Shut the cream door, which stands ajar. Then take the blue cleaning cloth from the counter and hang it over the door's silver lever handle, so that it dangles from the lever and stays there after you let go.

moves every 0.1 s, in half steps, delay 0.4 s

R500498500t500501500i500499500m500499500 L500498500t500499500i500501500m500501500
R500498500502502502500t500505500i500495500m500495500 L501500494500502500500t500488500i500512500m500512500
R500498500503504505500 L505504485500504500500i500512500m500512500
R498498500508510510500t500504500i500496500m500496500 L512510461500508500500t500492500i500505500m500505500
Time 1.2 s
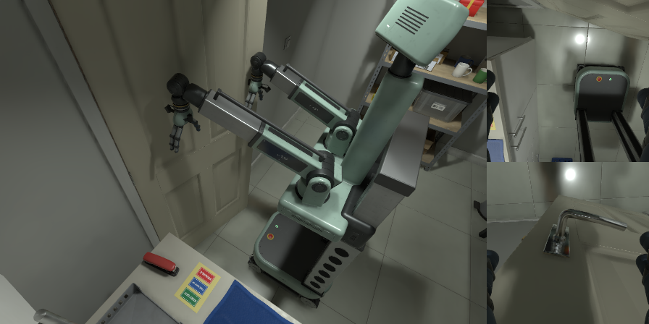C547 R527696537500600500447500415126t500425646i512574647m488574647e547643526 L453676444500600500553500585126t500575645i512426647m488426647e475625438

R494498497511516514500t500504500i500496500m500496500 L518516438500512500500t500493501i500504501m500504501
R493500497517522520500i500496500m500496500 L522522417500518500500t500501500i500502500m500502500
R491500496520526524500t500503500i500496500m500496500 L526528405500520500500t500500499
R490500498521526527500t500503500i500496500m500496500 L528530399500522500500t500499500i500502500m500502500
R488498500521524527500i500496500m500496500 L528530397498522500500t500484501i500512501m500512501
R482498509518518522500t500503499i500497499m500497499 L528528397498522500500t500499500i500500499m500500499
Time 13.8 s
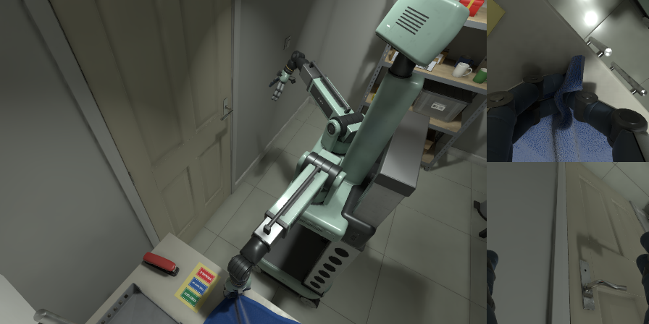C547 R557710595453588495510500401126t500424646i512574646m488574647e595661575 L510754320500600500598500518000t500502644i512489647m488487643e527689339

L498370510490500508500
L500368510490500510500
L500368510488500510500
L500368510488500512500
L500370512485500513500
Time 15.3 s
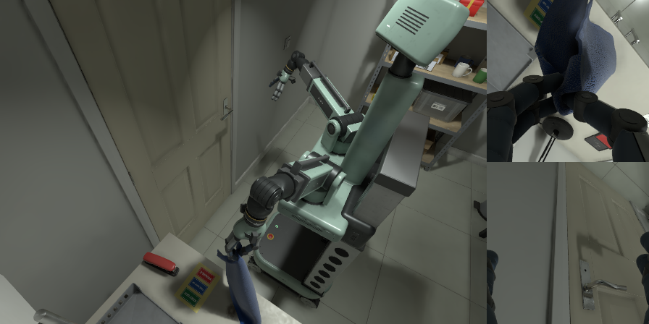C547 R557710595453588495510500401126t500424646i512574646m488574647e595661575 L509675326474593473594530514000t500502644i512489647m488487644e540630359

L499462506493500505500
hold
hold
hold
hold
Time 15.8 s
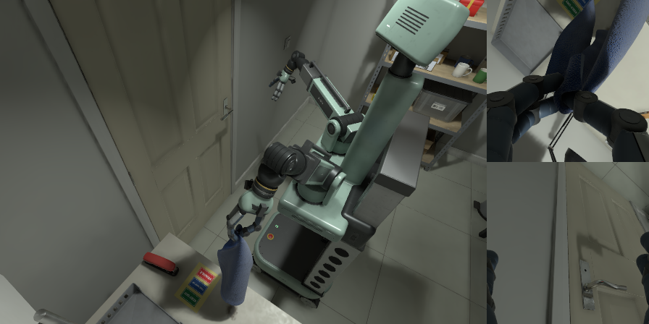C547 R557710595453588495510500401126t500424646i512574646m488574647e595661575 L509654329465586464591541510000t500502644i512489647m488487644e543619364

hold
hold
hold
hold
hold
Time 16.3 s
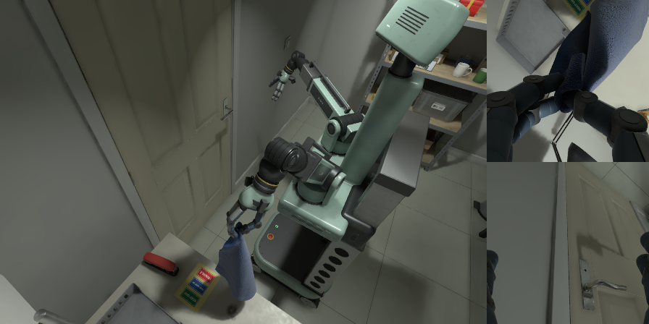C547 R557710595453588495510500401126t500424646i512574646m488574647e595661575 L509653329464586463590542510000t500502644i512489647m488487644e543618365

hold
L494498509502500502500
L486500522506498503500
L471500547509498508500
L456502569512496511500
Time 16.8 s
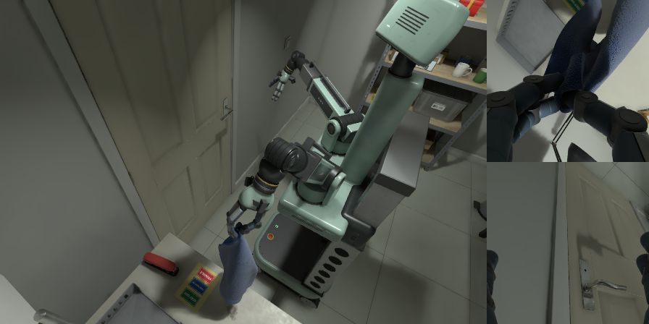C547 R557710595453588495510500401126t500424646i512574646m488574647e595661575 L509653329464586463590542510000t500502644i512489647m488487644e543618365

L444502591515494515500
L435502604519494516500
L430502611521494518500
L429504613521494516500
L431506615523492517500
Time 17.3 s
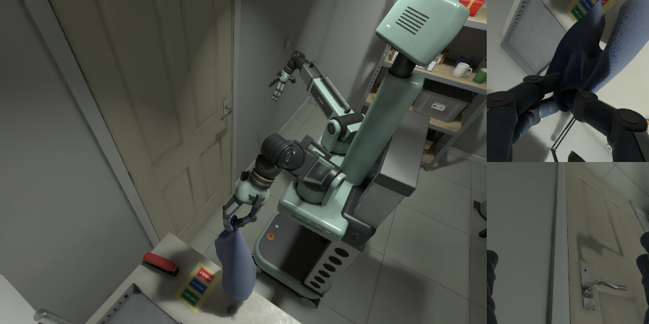C547 R557710595453588495510500401126t500424646i512574646m488574647e595661575 L503653337461586467588545514000t500502644i512489647m488487644e540619371

L433510615524492515500
L436514618524494515500
L441518617524496513500
L444524620524496511500
L447528618525496509500
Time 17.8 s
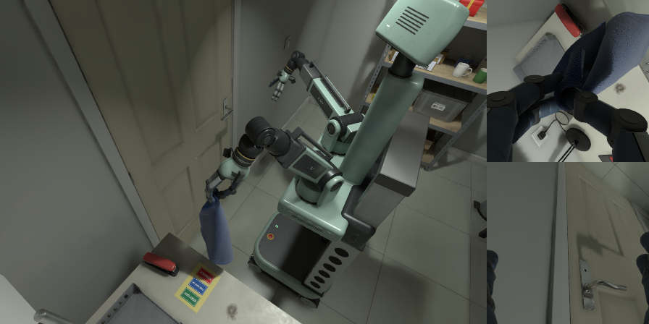C547 R557710595453588495510500401126t500424646i512574646m488574647e595661575 L488655362452585477581553526000t500502644i512489647m488487644e533621385

L451532619525496507500
L453536619525496507500
L456540620526496505500
L461542619526498503500
L463544619528498501500
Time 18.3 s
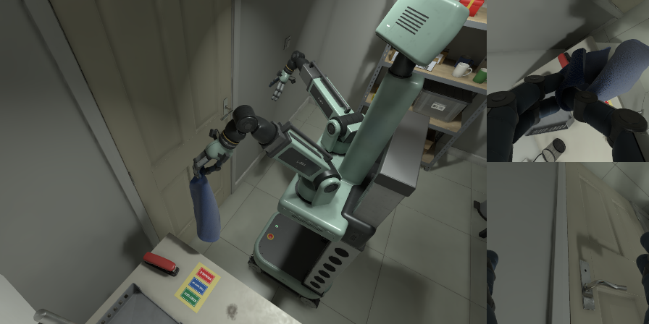C547 R557710595453588495510500401126t500424646i512574646m488574647e595661575 L475660388446583490575554539000t500502644i512489647m488487644e526626399

L467546618528500501500
L471548621527498499500
L475548621527500499500
L478546622527498499500
L482546623529498499500
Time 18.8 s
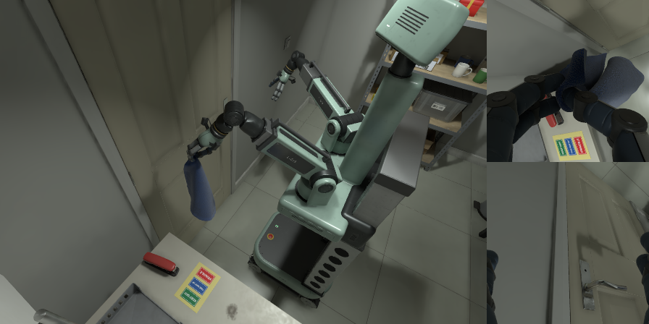C547 R557710595453588495510500401126t500424646i512574646m488574647e595661575 L466669415444583504572547551000t500502644i512489647m488487644e520634413

L488546624529498499500
L494544625529500499500
L498542626526500501500
L504542627526500501500
L510542628527498499500
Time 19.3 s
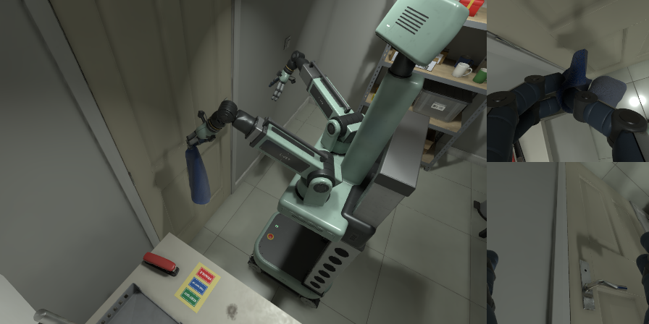C547 R557710595453588495510500401126t500424646i512574646m488574647e595661575 L461680442444580520572535560000t500502644i512490647m488487644e516643427

L514542627527498499500
L521542624527498499500
L525542623527500499500t500474483
L529542622529500499500
L532542620529500499500i500528486m500513495
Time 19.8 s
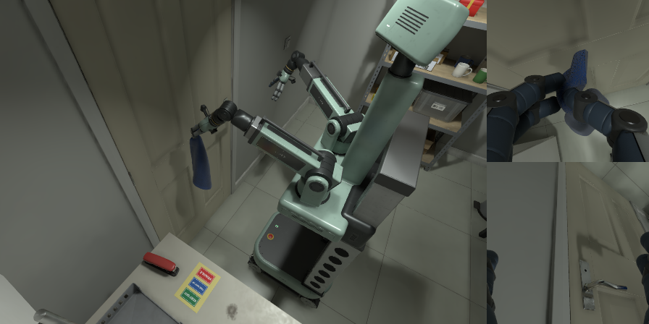C547 R557710595453588495510500401126t500424646i512574646m488574647e595661575 L461690471444575534571522567000t500502644i512490647m488487643e517653442

L531542616526498501500
L527542613524498503500
L518544609522500504500t500474482
L510544606519500506500
L501546602515500507500
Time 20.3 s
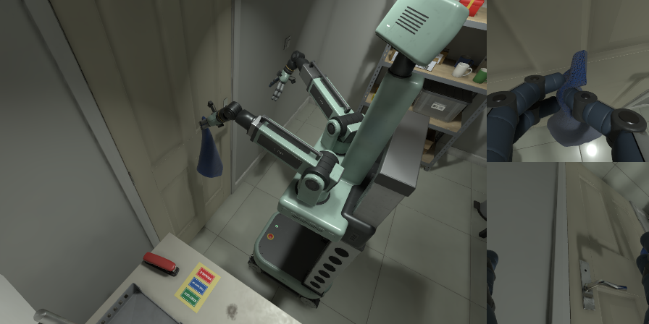C547 R557710595453588495510500401126t500424646i512574646m488574647e595661575 L467699498444567548570508571000t500502644i512489648m488487644e522665456

L498546597513500509500
L496544595512500511500
L501540592510502510500
L514528586509500508500
L527516581
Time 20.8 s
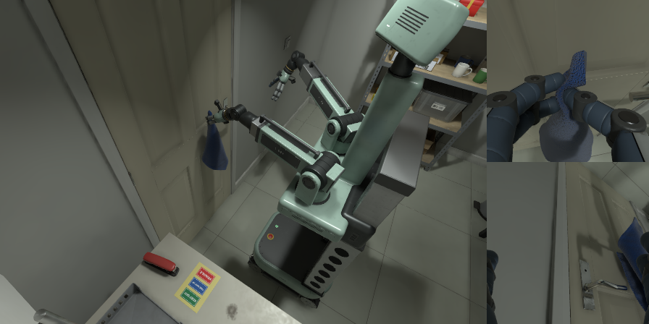C547 R557710595453588495510500401126t500424646i512574646m488574647e595661575 L470709523441557557569501572000t500502644i512489648m488487644e524677472

L539504575
L543500573
L545498572
L546498570
L544498570
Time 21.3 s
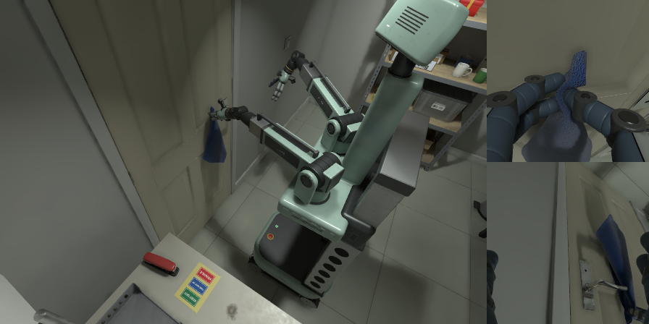C547 R557710595453588495510500401126t500424646i512574646m488574647e595661575 L472716542438550560569500572000t500502644i512489648m488487644e526684487

L542498565
L534498554
L525498539
L514498521
hold
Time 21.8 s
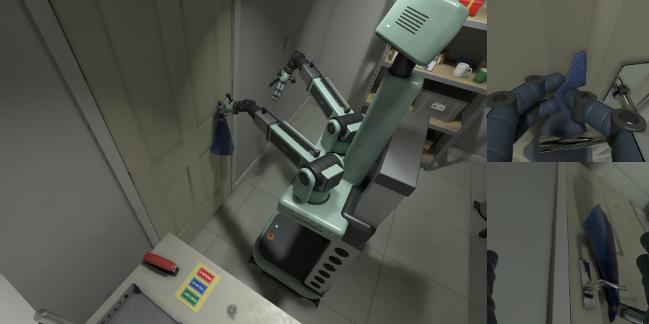C547 R557710595453588495510500401126t500424646i512574646m488574647e595661575 L482716558437550560569500572000t500501644i512489648m488487644e533684501

L500498500500502500500
hold
hold
hold
hold
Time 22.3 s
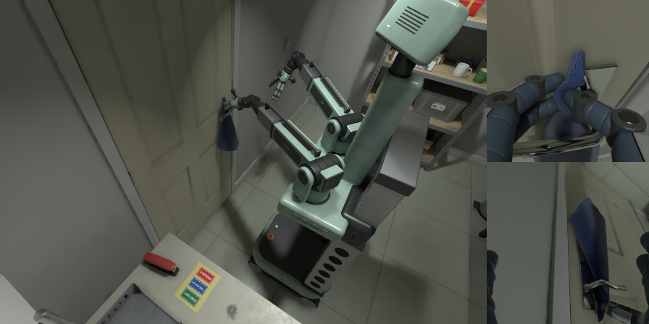C547 R557710595453588495510500401126t500424646i512574646m488574647e595661575 L486716565437550560569500572000t500501644i512489648m488487644e536684506

hold
hold
hold
hold
hold
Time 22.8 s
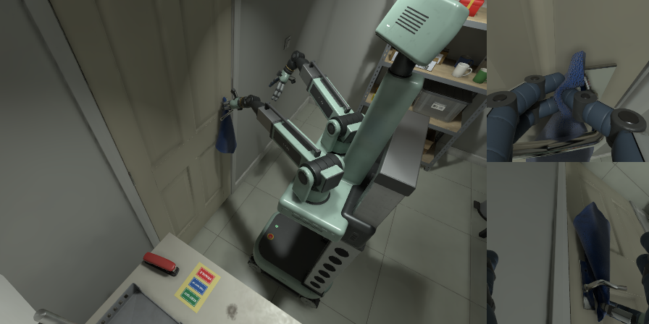C547 R557710595453588495510500401126t500424646i512574646m488574647e595661575 L486716565438550560570500572000t500501644i512489648m488487644e536684506

hold
hold
hold
hold
hold
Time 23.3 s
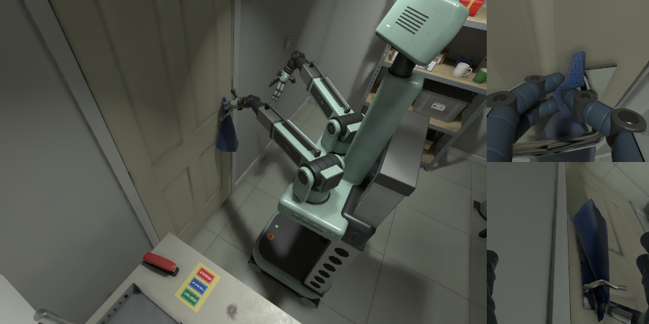C547 R557710595453588495510500401126t500424646i512574646m488574647e595661575 L486716565438550560570500572000t500501644i512489648m488487644e536684506

hold
L509494494498498498500
L520488492497498495500
L540476485492498490500
L554468482489496486500
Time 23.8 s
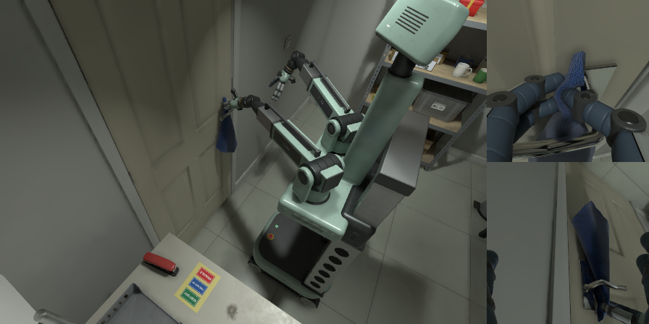C547 R557710595453588495510500401126t500424646i512574646m488574647e595661575 L486716565438550560570500572000t500501644i512489648m488487644e536684506

L567464478485496483500
L574470476485496483500
L579484472485498485500
L579496468488498488500
L577508468490498490500
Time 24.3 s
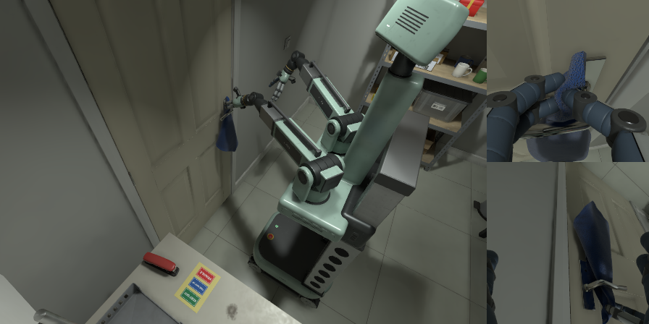C547 R557710595453588495510500401126t500424646i512574646m488574647e595661575 L493713562440557556568500573000t500502644i512489648m488487644e542677505

L575514468492500490500
L572526467492500490500
L567536468494500491500
L554552472493500493500
L543564478495500495500
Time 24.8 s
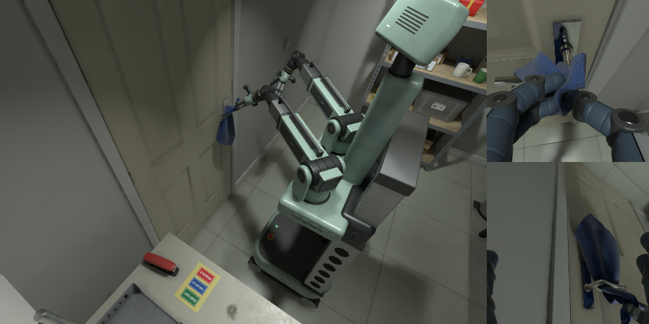C547 R557710595453588495510500401126t500424646i512574646m488574647e595661575 L510711556445568549567500574000t500502644i512489648m488486644e554672502

L534574480495500495500
L528578483
L517580487
L503582494
L485578505500500500500
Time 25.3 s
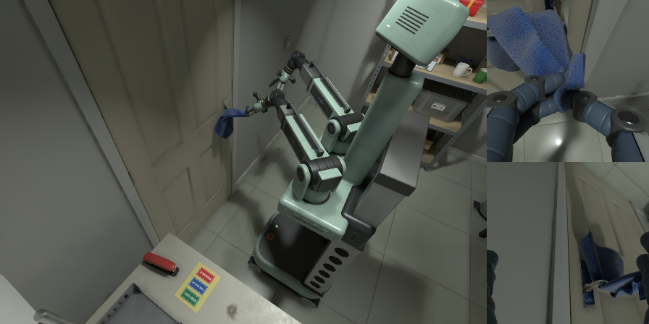C547 R557710595453588495510500401126t500424646i512574646m488574647e595661575 L523722550449573546567500574000t500502644i512489648m488486644e562679497

L468572516502500500500
L455564524504500503500
L446556528504500503500
L439544533505500505500
L436532535
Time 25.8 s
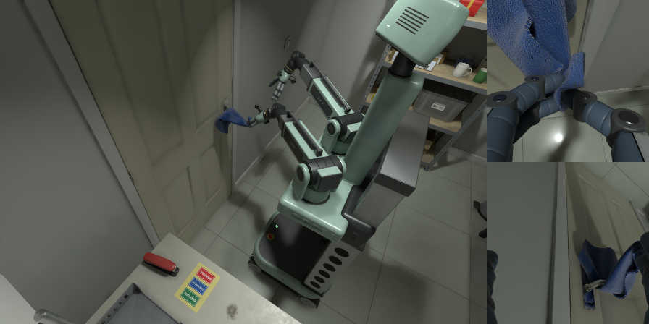C547 R557710595453588495510500401126t500424646i512574646m488574647e595661575 L525739549449573545567501574000t500502644i512489648m488487644e562693498

L448520529504500503500
L462510519504500503500
L480504510
hold
hold
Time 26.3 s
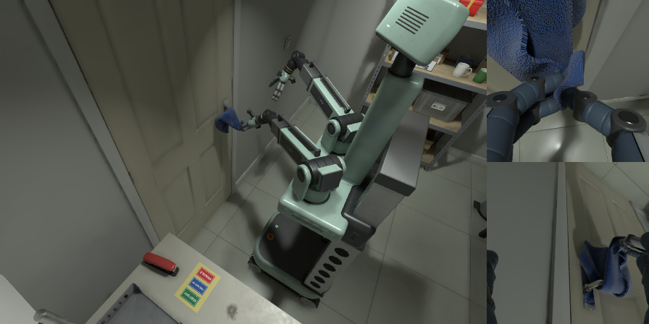C547 R557710595453588495510500401126t500424646i512574646m488574647e595661575 L512750556447571548567500574000t500502644i512489648m488487644e552702504

L498498498
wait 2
Lt500475483i500527486m500513495
L500498498t500494498i500509498m500497503
L502498498t500538509i500468505m500471507
L503500496t500564504i500449502m500447504
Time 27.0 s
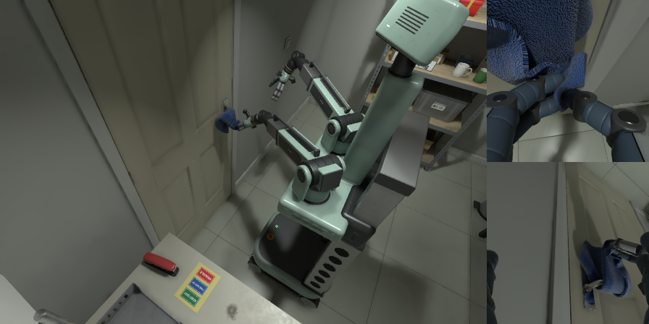C547 R557710595453588495510500401126t500424646i512574646m488574647e595661575 L509751558447569548567500574000t500502644i512489648m488487644e550703505

L503500496t500567499i500437495m500446499
L503500496i500459493
L502498498t500521494i500480495
L502498498i500495498m500495498
L503498496
L505498497t500500499
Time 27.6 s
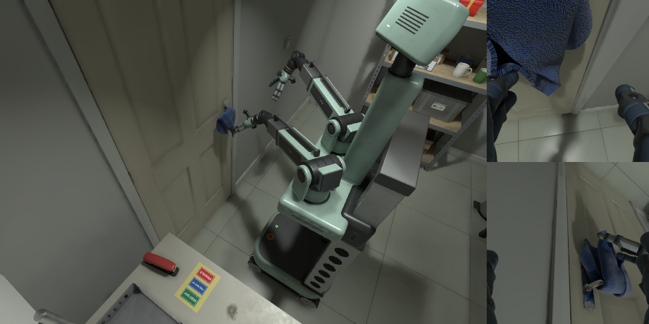C547 R557710595453588495510500401126t500424646i512574646m488574647e595661575 L509751558447569548567500574120t500568648i512431648m488431648e551703505

L510496492496500497500t500499500
L521494486493500493500
L535490476488500488500
L548486464485500483500
L551476447480500478500
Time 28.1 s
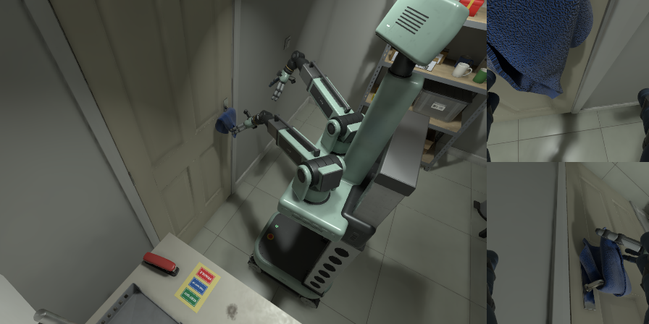C547 R557710595453588495510500401126t500424646i512574646m488574647e595661575 L510751557447570548567500574126t500575645i512426646m488426647e551703504

L549466428477500473500
L535454411475500471500
L526448399473500470500
L515448399475500471500
L512452409476500475500
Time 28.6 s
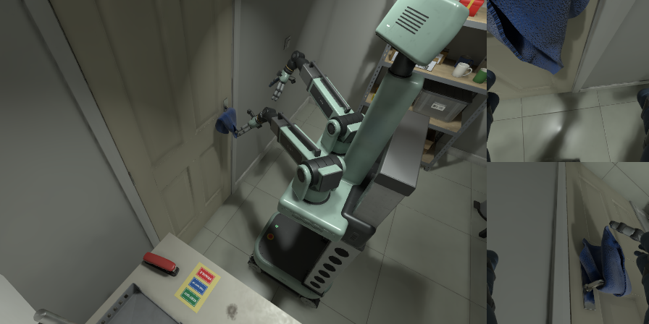C547 R557710595453588495510500401126t500424646i512574646m488574647e595661575 L520748548457581539567500574126t500575645i512426646m488426646e555694501

L507464432481500480500
L505476454488500488500
L503488476493500493500
hold
hold
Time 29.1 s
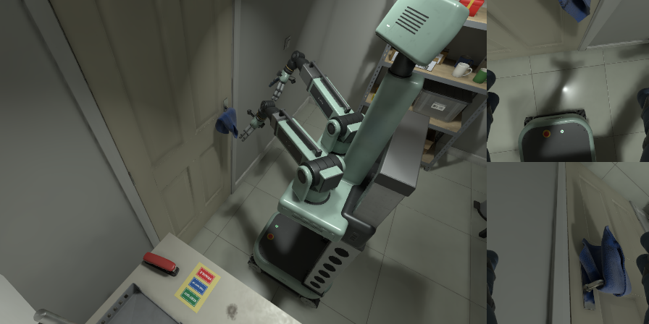C547 R557710595453588495510500401126t500424646i512574646m488574647e595661575 L525738528474594524567500574126t500575645i512426646m488426646e551680490

L498498500
hold
hold
hold
hold
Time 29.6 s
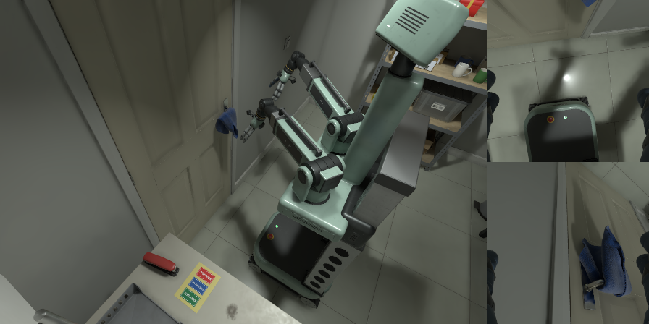C547 R557710595453588495510500401126t500424646i512574646m488574647e595661575 L525737525477595521567500574126t500575645i512426646m488426646e550679489

hold
hold
hold
hold
hold
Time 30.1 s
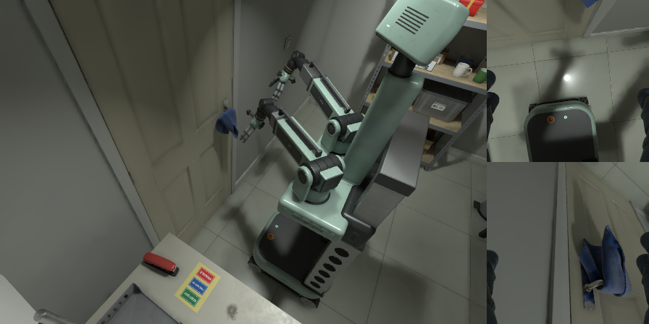C547 R557710595453588495510500401126t500424646i512574646m488574647e595661575 L525736525477595521567500574126t500575645i512426646m488426646e550679489

hold
hold
hold
hold
hold
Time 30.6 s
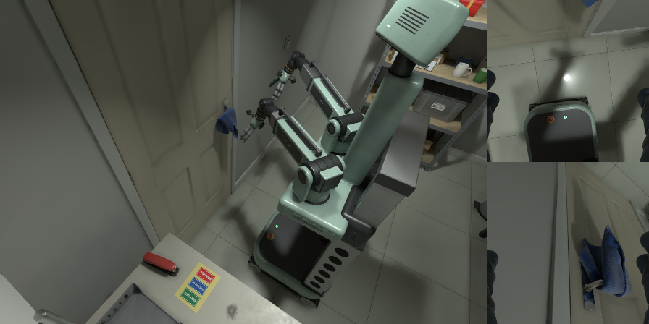C547 R557710595453588495510500401126t500424646i512574646m488574647e595661575 L525736525477595521567500574126t500575645i512426646m488426646e550679489

done
